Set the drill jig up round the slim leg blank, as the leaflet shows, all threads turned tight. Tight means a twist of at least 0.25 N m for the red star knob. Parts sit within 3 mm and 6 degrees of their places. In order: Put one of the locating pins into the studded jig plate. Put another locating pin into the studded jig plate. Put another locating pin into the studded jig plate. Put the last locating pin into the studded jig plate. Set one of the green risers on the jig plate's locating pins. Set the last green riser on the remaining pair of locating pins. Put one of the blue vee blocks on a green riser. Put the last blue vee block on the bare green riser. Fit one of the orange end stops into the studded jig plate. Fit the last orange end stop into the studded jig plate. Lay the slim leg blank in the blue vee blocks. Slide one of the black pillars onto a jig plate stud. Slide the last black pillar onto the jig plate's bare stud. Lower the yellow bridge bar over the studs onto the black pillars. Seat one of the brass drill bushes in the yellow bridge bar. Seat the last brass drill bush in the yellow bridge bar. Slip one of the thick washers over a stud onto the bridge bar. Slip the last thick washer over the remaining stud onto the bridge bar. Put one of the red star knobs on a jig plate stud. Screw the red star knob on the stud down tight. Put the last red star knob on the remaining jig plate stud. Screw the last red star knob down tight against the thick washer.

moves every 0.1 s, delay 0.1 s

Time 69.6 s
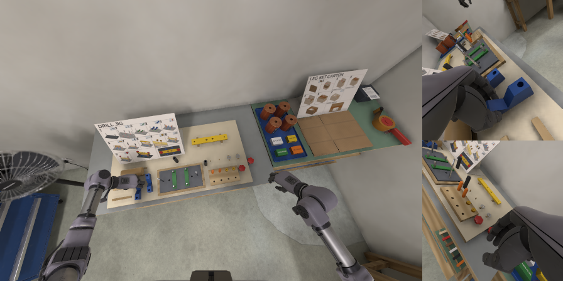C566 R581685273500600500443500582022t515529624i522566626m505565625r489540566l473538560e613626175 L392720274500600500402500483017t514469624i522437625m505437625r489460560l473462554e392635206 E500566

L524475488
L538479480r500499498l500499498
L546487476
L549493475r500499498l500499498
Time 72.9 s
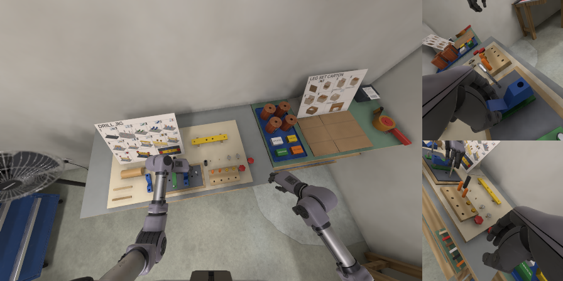C566 R581685273500600500443500582022t515529624i522566626m505565625r489540566l473538560e613626175 L463712293502600496401501484017t514469624i522437625m505437625r488458556l472460551e448653216 E500566

hold
L500504500
L500509500t508460479r500499500
L500511500
L500509500t506468486i499517494m500515493
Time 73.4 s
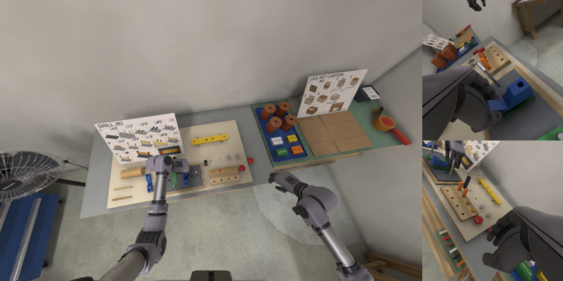C566 R581685273500600500443500582022t515529624i522566626m505565625r489540566l473538560e613626175 L463715293502600496401501484017t515469624i522437625m505437625r488457556l472460551e448653217 E500566

L500506500t501489497i499506498m500505498r500501500
Lt499500500i500500499m500499500
Lt499501500i500499500
L500500500m500499500
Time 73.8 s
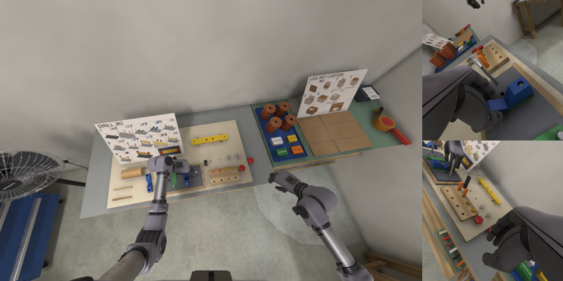C566 R581685273500600500443500582022t515529624i522566626m505565625r489540566l473538560e613626175 L463717293502600496401501484020t515470624i522435625m505436625r488458556l472460551e448653217 E500566

Lt499500500
Lt499502500i500498500m500497500
Lt500507500i501493500m500493500r500501503l500501502
Lt500509500i501491500m500492500r500501505l500501504
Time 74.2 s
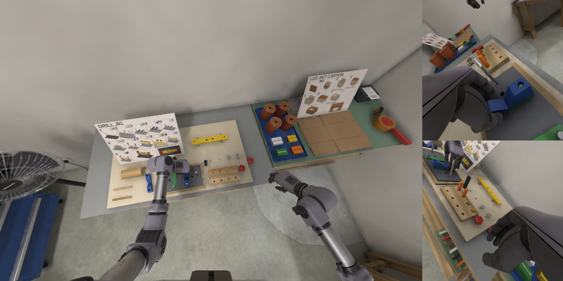C566 R581685273500600500443500582022t515529624i522566626m505565625r489540566l473538560e613626175 L463717293502600496401501484023t514472624i522434625m505434625r488458556l472460551e448653217 E500566

Lt501506500i501495500m500495500r500502508l500501504
L500498500t501502500i500499500m500499500r500501506l500501505
L500489500r500501505l500501504
L498478500t500499500l500501504
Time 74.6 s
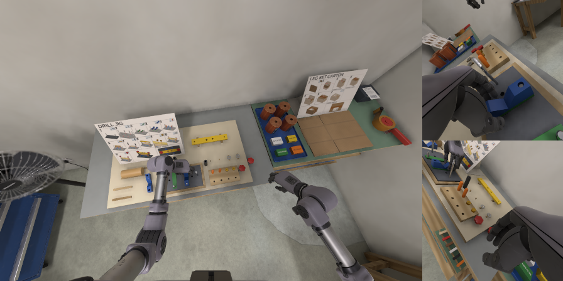C566 R581685273500600500443500582022t515529624i522566626m505565625r489540566l473538560e613626175 L463717293502600496401501484038t515480624i523427625m505427625r489460563l473461556e448653217 E500566

L487471503500499500500
L472472505500498500500
L456484508501497501500
L446498508501497501500
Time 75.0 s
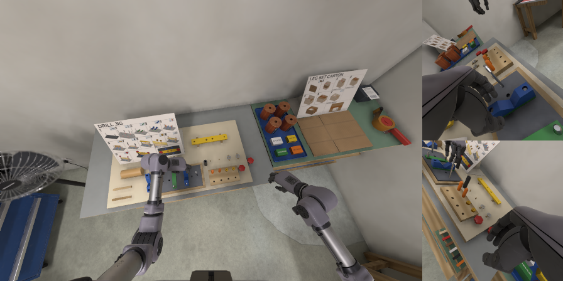C566 R581685273500600500443500582022t515529624i522566626m505565625r489540566l473538560e613626176 L455705294502600496402501482036t515479624i523427625m505428625r489460566l473462559e438653216 E500566

L442505504501496500500
L441506499501495500500
L442507491501495501500
L445507484501496501500
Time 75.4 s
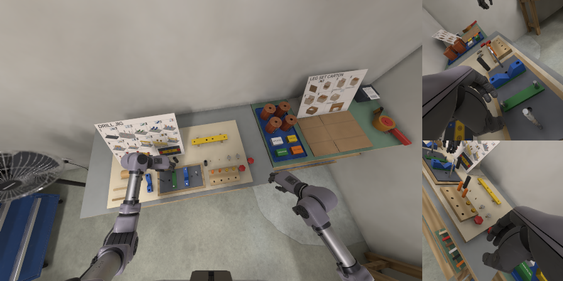C566 R581685273500600500443500582022t515529624i522566626m505565625r489540566l473538560e613626175 L434707296501600498403501477036t515479624i523427625m505428625r489460566l473462559e421649216 E500566

L447506479502496501500
L451506477502496501500
L462506480
L476506487500498500500
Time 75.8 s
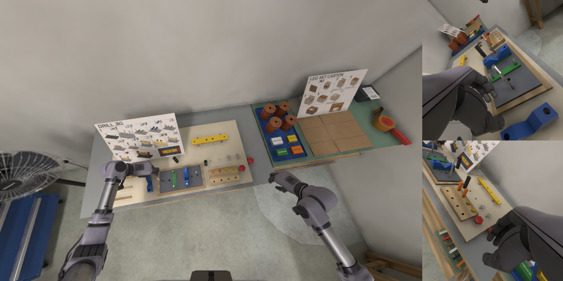C566 R581685273500600500443500582022t515529624i522566626m505565625r489540566l473538560e613626175 L412709288500600500404500471036t515479624i523427625m505428625r489460566l473462559e401641207 E500566

L489504494500499500500
L497502498
hold
L500500500
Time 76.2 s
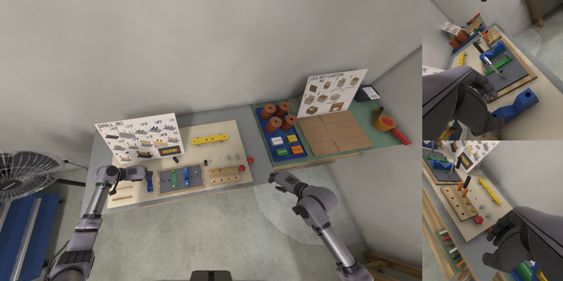C566 R581685273500600500443500582022t515529624i522566626m505565625r489540566l473538560e613626175 L405711284500600500405500470036t515479624i523427625m505428625r489460566l473462559e396638205 E500566

L500501500
L500507500
L501515500500499500500
L501520500
